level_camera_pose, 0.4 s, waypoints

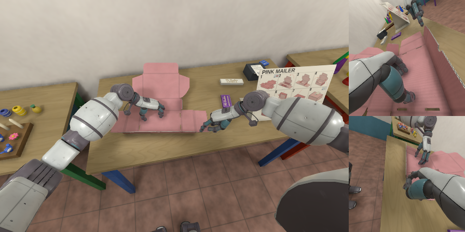R 222 688 403, 1 99 -13, -95 5 31, 0, tips 44 96 117, 40 136 150, 7 50 80. L -129 729 523, 0 100 1, -95 0 -31, 72, tips 22 -12 153, 29 -105 154, 6 -103 154. Base. Head -9 54. Camera 1532, 0 81 59, 100 0 0
R555672351501599487405505531000t500500500i500500500m500500500 L468682381500600501405500469072t500500500i500500500m500500500 B500500500 E500500

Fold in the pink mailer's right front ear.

R545674353501599486405505531000t500500501i500501500 L467687380499600500405499469071t500499500i500502501m500500501
